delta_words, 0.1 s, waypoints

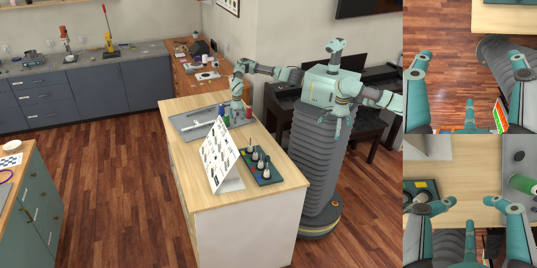R 181 1059 1680, 0 100 -1, 31 1 95, 58, tips 0 -37 146, 32 18 147, -32 19 146. L 630 854 1224, 0 100 0, -72 0 70, 142, tips 0 82 147, 71 -41 147, -71 -41 147. Base. Camera 1232, -3 57 82, 100 5 0

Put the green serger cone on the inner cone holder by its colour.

R left 33 up 6 away 91 tipaway 0 open 1t500500500i500500500m500500500 L right 0 tipaway 0 B500500500
